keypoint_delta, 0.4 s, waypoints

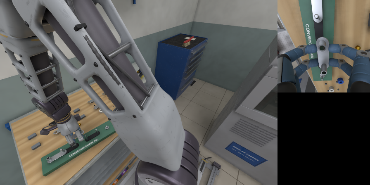R -304 522 281, -1 100 1, -60 -1 80, 19, tips 18 -19 129, 18 16 129, -18 17 129, -18 -18 130. Base. Camera 604, 0 65 76, 100 0 0

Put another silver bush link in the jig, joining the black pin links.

R513511499491499510509499487t500504498i500493497m500492496r500509496
